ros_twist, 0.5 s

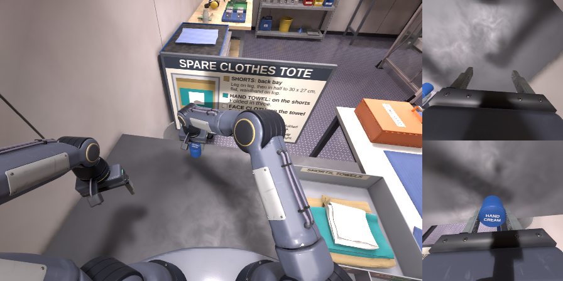R 590 72 123, 14 -3 -99, 17 98 0, 55. L 307 301 230, 0 0 -100, -34 94 0, 89. Base. Head 0 49. Camera 51 2 785, 66 0 -75, 0 -100 0

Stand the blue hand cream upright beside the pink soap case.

right_twist: {linear: {x: -0.074, y: -0.133, z: 0.056}, angular: {x: 0.00, y: 0.00, z: -0.07}}
right_gripper: {position: 0.051}
left_twist: {linear: {x: 0.000, y: 0.000, z: 0.000}, angular: {x: 0.00, y: 0.00, z: 0.00}}
left_gripper: {position: 0.089}
cmd_vel: {linear: {x: 0.000, y: 0.000}, angular: {z: 0.000}}
head: {pan: 0.00, tilt: 0.00}
